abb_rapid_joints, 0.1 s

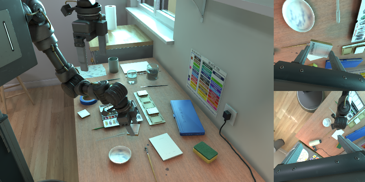R joints 138 -12 -117 89 -51 48 -164, 451 70 527, 0 0 -100, 0 100 0, 110. L joints 12 11 -21 103 -1 -97 28, 516 241 121, 30 16 -94, -13 98 13, 61. Torso joints 854. Base. Camera 755 -463 786, -26 81 -53, 95 30 0
T_ROB_R: MoveAbsJ [138.3,-11.7,-116.8,88.9,-51.2,47.7,-163.9], vmax, fine, tool0;
T_ROB_R: g_MoveTo 110.0;
T_ROB_L: MoveAbsJ [12.1,11.4,-21.0,103.2,-1.2,-97.4,27.8], vmax, fine, tool0;
T_ROB_L: g_MoveTo 60.7;
Set_torso [853.7];
Set_base [0.0,0.0,0.0];

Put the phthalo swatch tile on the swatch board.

T_ROB_R: MoveAbsJ [138.3,-11.6,-116.9,89.0,-51.2,47.7,-164.0], vmax, fine, tool0;
T_ROB_L: MoveAbsJ [7.4,6.7,-3.0,106.5,-5.7,-96.3,5.7], vmax, fine, tool0;
T_ROB_L: g_MoveTo 50.7;
Set_base [0.1,0.0,0.0];
